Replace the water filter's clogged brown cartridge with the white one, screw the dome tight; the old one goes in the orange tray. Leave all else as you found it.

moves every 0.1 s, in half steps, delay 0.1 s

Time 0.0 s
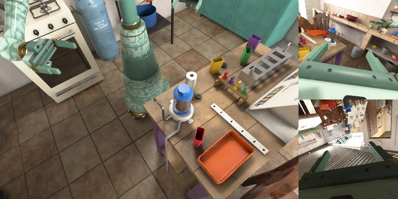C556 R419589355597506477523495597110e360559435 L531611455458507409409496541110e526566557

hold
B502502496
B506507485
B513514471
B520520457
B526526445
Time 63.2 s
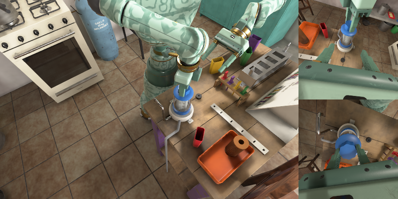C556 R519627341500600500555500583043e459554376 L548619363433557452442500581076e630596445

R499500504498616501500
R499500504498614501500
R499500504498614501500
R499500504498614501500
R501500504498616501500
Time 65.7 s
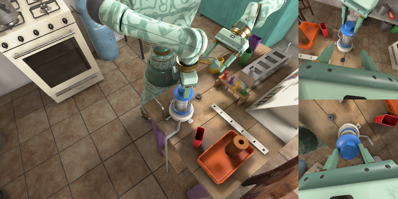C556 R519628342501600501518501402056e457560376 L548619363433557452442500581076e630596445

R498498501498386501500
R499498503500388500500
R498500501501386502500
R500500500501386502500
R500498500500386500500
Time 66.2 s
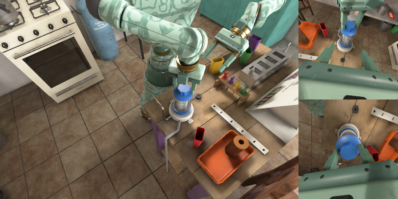C556 R519628342500600500594500466056e458557376 L548619363433557452442500581076e630596445

R500498500500386500500
R499500503500386500500
R499500503502386499500
R500498500502388499500
R500498500500386500500
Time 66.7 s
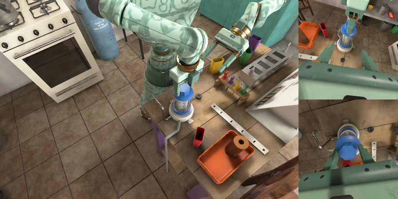C556 R519628342500600500576500565056e458555376 L548619363433557452442500581076e630596445

R498500501500386500500
R498500501500386500500
R500498500500388500500
R501498502500386500500
R499498503500386500500
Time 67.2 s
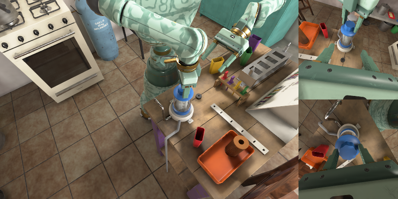C556 R519628342500600500482500598056e459553376 L548619363433557452442500581076e630596445

R498500501500396500460
R498500501503446501460
R497500505503504501460
R497500503503560501490
R497500503503596501490
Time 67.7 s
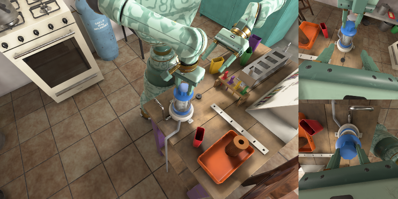C556 R519628341501600499428501570043e459552376 L548619363433557452442500581076e630596445

R497500503502612499490
R499500503502616499500
R499500503502616499500
R499500503502614499500
R499500503500614500500
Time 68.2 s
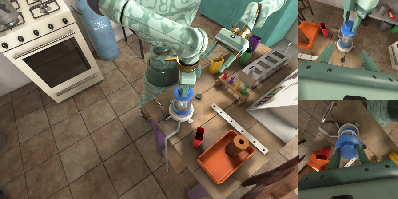C556 R519628342500600499517501599043e459553376 L548619363433557452442500581076e630596445

R499500503500616500500
R499500503499614498500
R499500503499614498500
R499500503499614498500e493512498
R499500503499614498500
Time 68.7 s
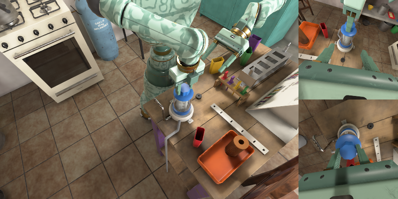C556 R519628342499600500594500535043e459555376 L548619363433557452442500581076e630596445

R499500503497614499500
R499500503497614499500
R499500503498614501500
R499500503498614501500
R499500503498614501500
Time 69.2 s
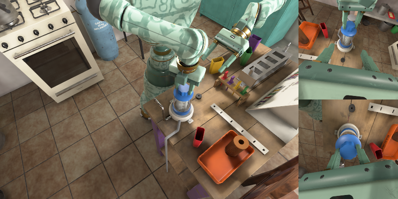C556 R519628342500600501577501436043e458557376 L548619363433557452442500581076e630596445

R499500503498614501500 L501498502
R499500503498614501500
R499500503498614501500
R499500503498612501500
R499500503498606501500
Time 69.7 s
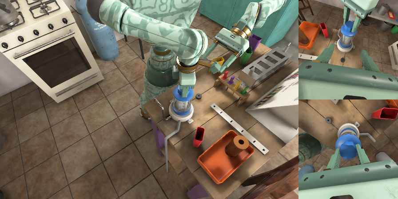C556 R519628342500600501483501401043e457560376 L548619363433557452442500581076e630596445

R499498503498566501500
R499498503498526501500
hold
hold
R499498503500500500500
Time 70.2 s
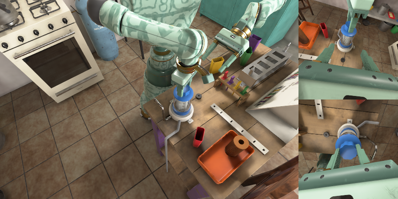C556 R519628342501600501437501422043e456562376 L548619363433557452442500581076e630596445

hold
hold
hold
R499498503498484501513
R499498503498466501500
R499498503498434501500
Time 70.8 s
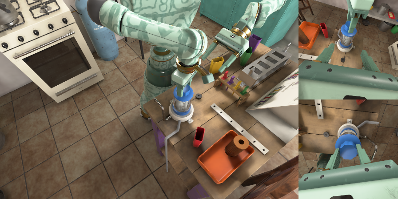C556 R519628342501600501440501420056e456562376 L548619363433557452442500581076e630596445

R498500501500404500500
R500500500500390500500
R500498500500386500500
R501498502501386502500
R500498500500386500500
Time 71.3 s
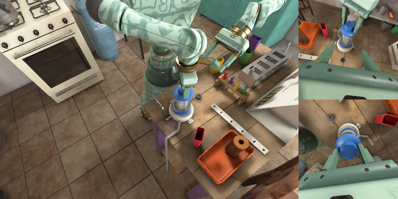C556 R519628342500600500518500402056e457559376 L548619363433557452442500581076e630596445

R500500500500386500500
R498500501500386500500
R498500501500388500500
R500498500500386500500
R500498500500386500500
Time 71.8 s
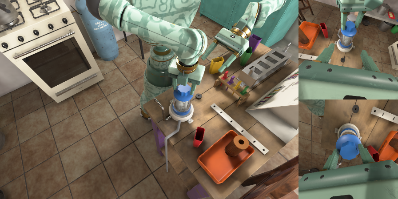C556 R519628342500600500594500466056e458557376 L548619363433557452442500581076e630596445

R500500500500386500500
R501500502500386500500
R501498502500386500500
R500498500500386500500
R500498500500386500500
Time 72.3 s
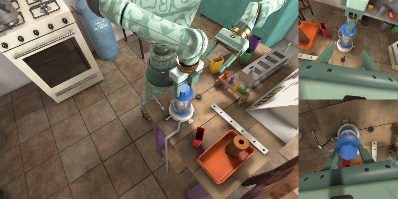C556 R519628342500600500576500565056e459555376 L548619363433557452442500581076e630596445

R498500501500386500500
R499500503500388500500
R500498500500388500500
R500498500500386500500
R500500500501384502500
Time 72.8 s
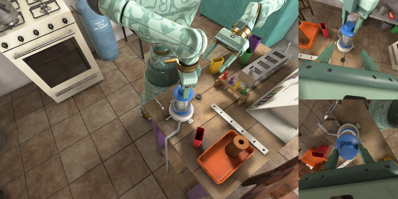C556 R519628342500600499483501599056e459553376 L548619363433557452442500581076e630596445

R498500501501396502460
R500498500500446500460
R500498500502504499460
R499498503502558499490
R499498503500594500490
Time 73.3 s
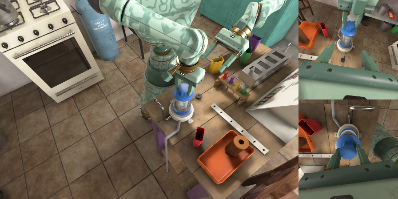C556 R519628341500600499428500570043e460552376 L548619363433557452442500581076e630596445

R499498503500610500490
R499498503500612500500
R499498503500612500500
R499498503499612498500
R499498503499610498500
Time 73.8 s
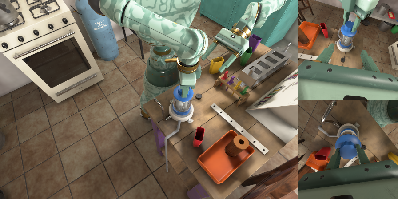C556 R519629342500600500515500599042e460553376 L548619363433557452442500581076e630596445

R499498503498610501500
R499498503498610501500
R498498501498612501500
R498498501498612501500e491514499
R498498501498612501500
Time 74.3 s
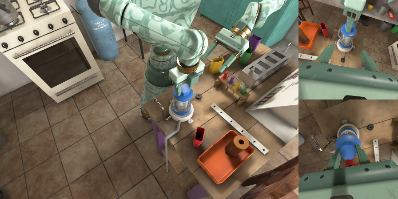C556 R519629342500600501592500539042e459555376 L548619363433557452442500581076e630596445

R498498501498610501500
R499498503498610501500
R499498503498612501500
R499498503498610501500
R499498503499610503500
